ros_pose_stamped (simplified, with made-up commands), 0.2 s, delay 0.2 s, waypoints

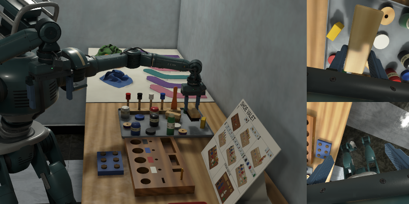R 397 -116 398, 0 0 -100, -10 -100 0, 110. L 318 720 105, 0 0 -100, -60 -80 0, 43. Base. Camera 1328 -725 859, -61 70 -39, 74 67 5
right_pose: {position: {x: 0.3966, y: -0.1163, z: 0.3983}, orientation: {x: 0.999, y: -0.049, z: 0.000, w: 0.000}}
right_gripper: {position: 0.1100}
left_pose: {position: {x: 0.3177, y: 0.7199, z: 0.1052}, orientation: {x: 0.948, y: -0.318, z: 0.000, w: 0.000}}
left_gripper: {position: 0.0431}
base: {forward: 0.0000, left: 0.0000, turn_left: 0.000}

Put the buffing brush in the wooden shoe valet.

right_pose: {position: {x: 0.3969, y: -0.1157, z: 0.3985}, orientation: {x: 0.999, y: -0.049, z: 0.000, w: 0.000}}
left_pose: {position: {x: 0.3278, y: 0.6859, z: 0.1452}, orientation: {x: 0.948, y: -0.317, z: -0.002, w: 0.003}}
left_gripper: {position: 0.0332}
